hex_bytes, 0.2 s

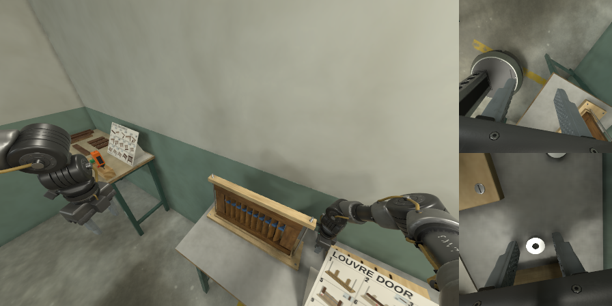R 446 823 375, 0 100 0, 52 0 85, 46. L -392 453 281, 0 100 0, 23 0 97, 54. Base. Camera 837, 0 56 83, 100 0 0

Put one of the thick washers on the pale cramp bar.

7FE805804800800800953800800800800800800831800800800
